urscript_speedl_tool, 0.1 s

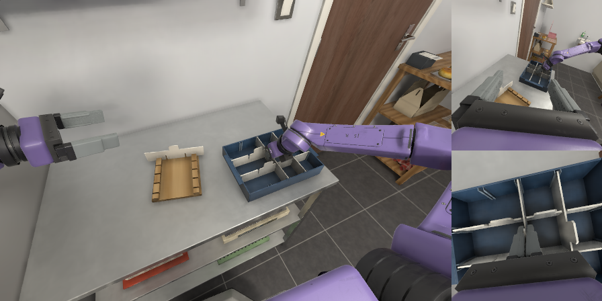R 171 555 481, -18 89 43, 92 1 39, 7. L -258 268 308, 75 26 61, 64 -3 -77, 94. Base. Camera 606, 0 74 67, 100 0 0

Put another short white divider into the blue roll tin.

speedl(in_tool([0.000, 0.000, 0.000, 0.00, 0.00, 0.00]), a=5) # right
rq_move(255) # right
speedl(in_tool([0.000, 0.000, 0.000, 0.00, 0.00, 0.00]), a=5) # left
rq_move(0) # left
set_base([0.000, 0.000, 0.00])
